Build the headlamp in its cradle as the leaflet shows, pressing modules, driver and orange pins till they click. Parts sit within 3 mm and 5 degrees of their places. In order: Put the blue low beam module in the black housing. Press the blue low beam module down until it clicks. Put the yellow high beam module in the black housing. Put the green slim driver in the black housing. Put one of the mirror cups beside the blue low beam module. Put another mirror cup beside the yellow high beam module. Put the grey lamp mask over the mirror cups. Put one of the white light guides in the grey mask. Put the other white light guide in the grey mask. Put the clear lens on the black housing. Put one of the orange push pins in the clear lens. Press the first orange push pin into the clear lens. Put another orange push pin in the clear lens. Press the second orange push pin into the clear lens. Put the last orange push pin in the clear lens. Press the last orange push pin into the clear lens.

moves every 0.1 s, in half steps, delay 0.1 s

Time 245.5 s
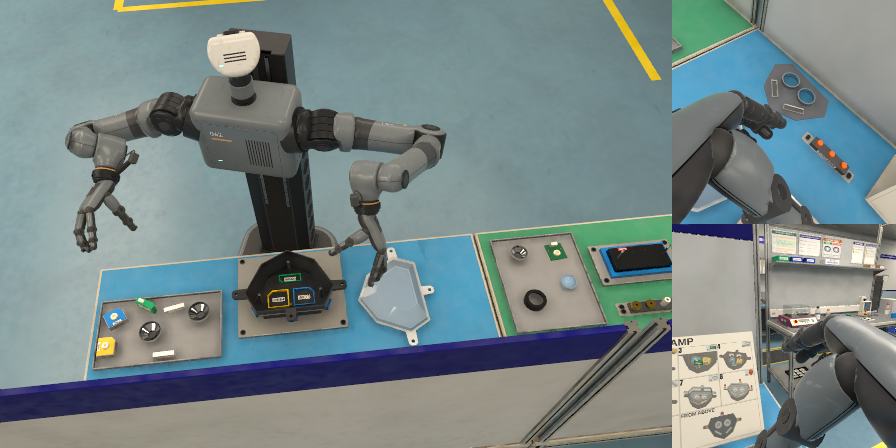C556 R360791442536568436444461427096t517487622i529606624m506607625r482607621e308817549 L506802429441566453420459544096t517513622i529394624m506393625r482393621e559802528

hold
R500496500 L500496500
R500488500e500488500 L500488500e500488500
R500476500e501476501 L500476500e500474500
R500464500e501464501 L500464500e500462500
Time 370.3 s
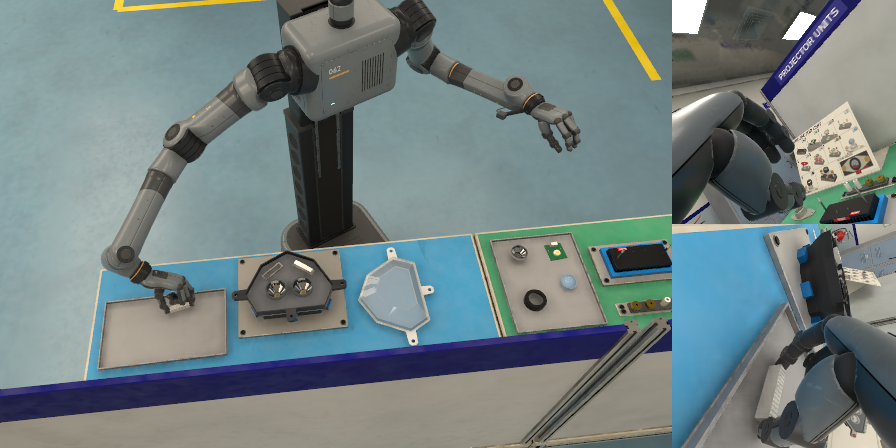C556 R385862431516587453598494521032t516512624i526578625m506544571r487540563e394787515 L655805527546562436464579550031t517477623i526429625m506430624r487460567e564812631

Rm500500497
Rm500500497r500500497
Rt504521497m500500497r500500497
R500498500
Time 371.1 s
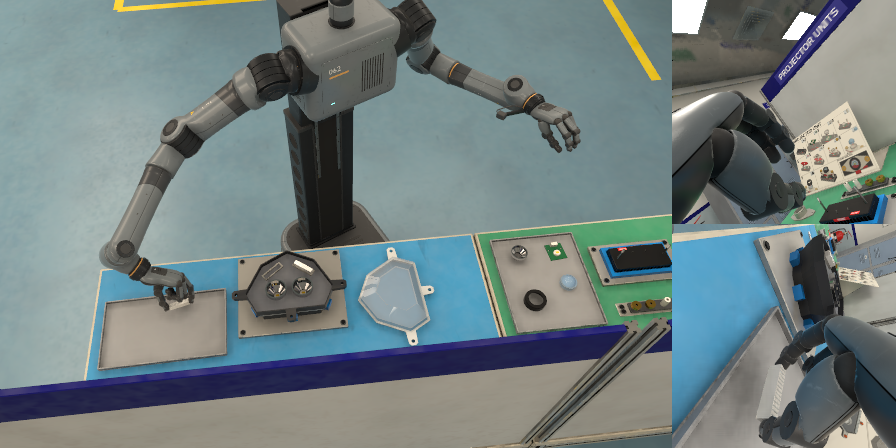C556 R388854432516587454597494523032t515512624i526578625m506544565r487541558e390784520 L655805527546562436464579550031t517477623i526429625m506430624r487460567e564812630

R567450520500486500500
R584466526501482499500
R591474528500482497500
R591478528500482497500e493492528
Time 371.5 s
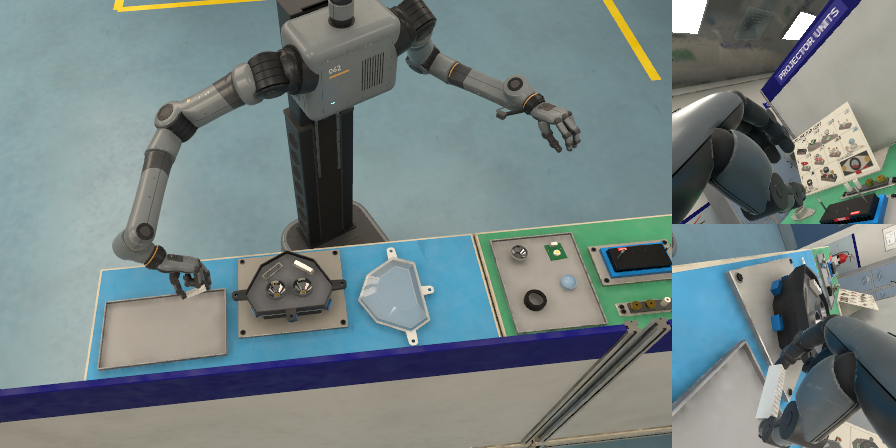C556 R405845437521587456594494534032t516512624i526578625m506545563r487542557e387780530 L655805527546562436464579550031t517477623i526429625m506430624r487460567e564812630

R591478528500480497500e492488518
R591478528500480500500
R589478527500482500500
R591476528500482497500
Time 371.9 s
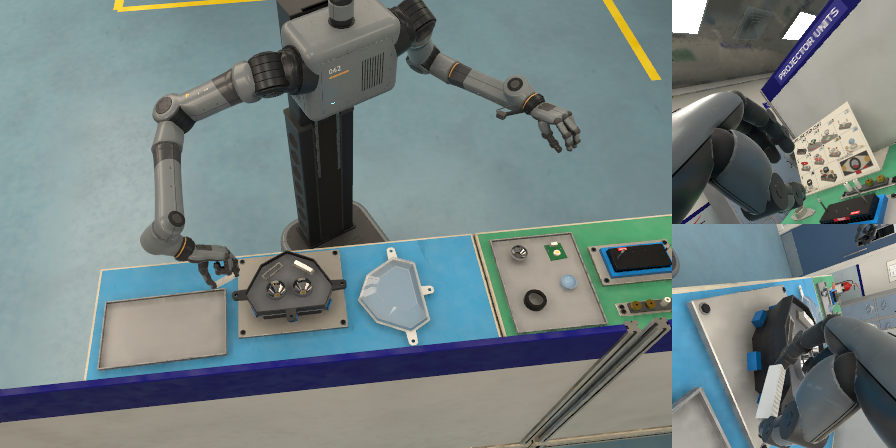C556 R425841443527587459588494547032t516512624i526578625m506545563r487542557e386778533 L655805527546562436464579550031t517477623i526429625m506430624r487460567e564812631

R589478527500480497500e497492497
R589480527501480499500
R584486526501482499500
R574496522499486499500
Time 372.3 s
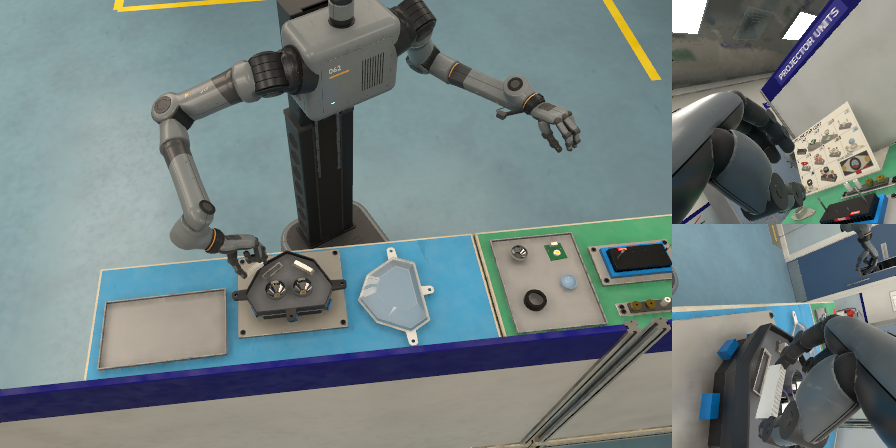C556 R444837449534587464581493559032t516512624i526578625m506545563r487542557e385777532 L655805527546562436464579550031t517477623i526429625m506430624r487460567e564812630

R549514515499490499500
R520526507
R503520500
Rt505521497r500501499
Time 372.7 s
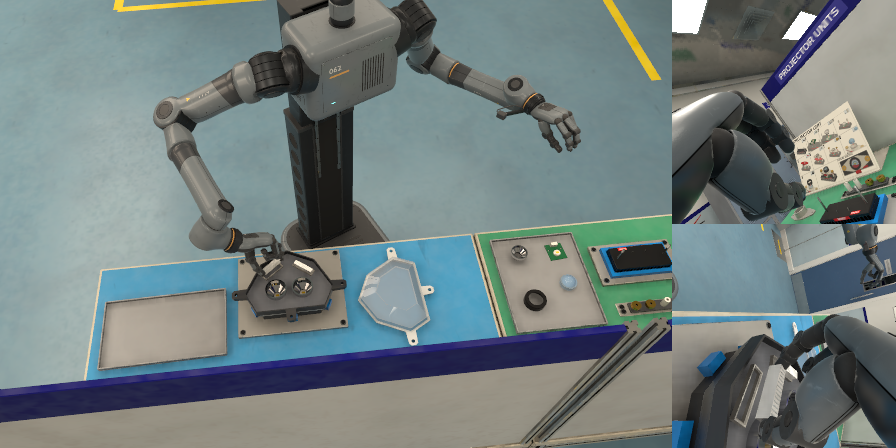C556 R451840451536587465578493562032t516512624i526578625m506545563r487542557e387779530 L655805527546562436464579550031t517477623i526429625m506430624r487460567e564812630

hold
hold
R501512501503502503500
R503522500e500498492
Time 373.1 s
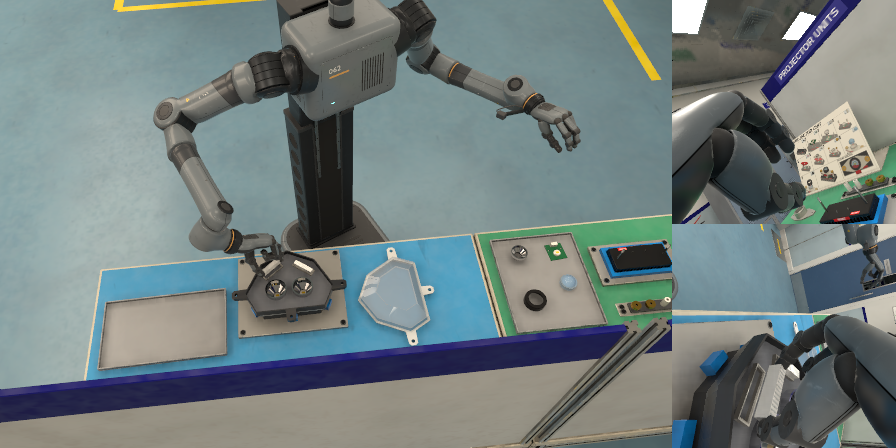C556 R451841452535587466578493562033t517512624i526578625m506545563r486543556e387779530 L655805528546562436464579550031t517477623i526429625m506430624r487460567e564812630

R501524499503502503500
R499520499t502516498i498484497
R500512500t501505500i500495500
Rt500499500i500501500
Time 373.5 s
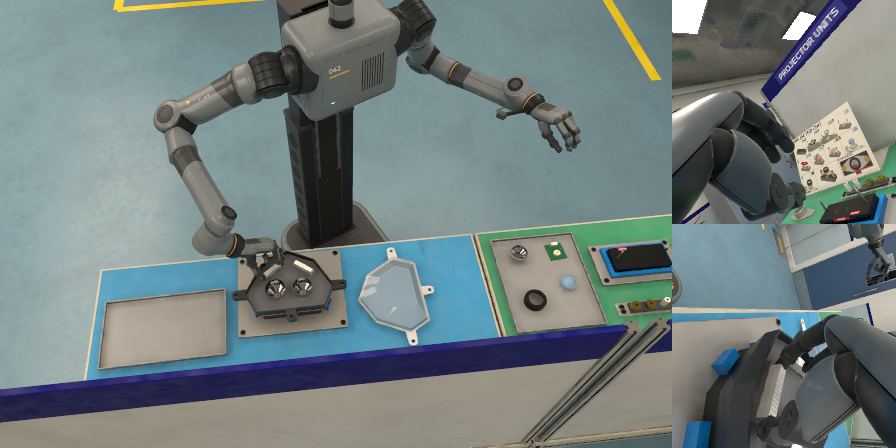C556 R451845451533588466579493561033t517512624i526578625m506545563r486543556e387780528 L655805527546562436464579550031t517477623i526429625m506430624r487460567e564812630

Rt500499500
Rt500499500i500502500
Rt500498500i500502500
Rt501495500i501506500m500500502r500499502
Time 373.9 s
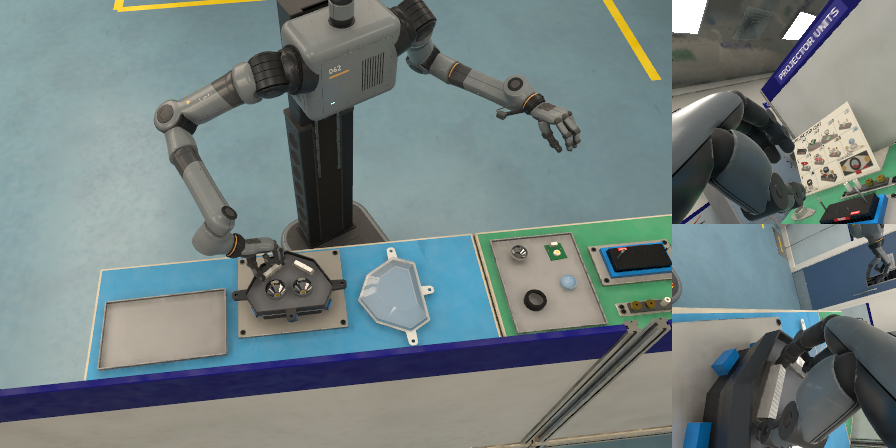C556 R451845451533588466579493561037t516510624i527581625m506545563r486543556e387780528 L655805527546562436464579550031t517477623i526429625m506430624r487460567e564812630

Rt501494500i501508500m500499506r500499505
Rt501495500m500498507r500499505
Rt500499500i500502500m500499507r500499505
Ri500499500m500500506r500499505
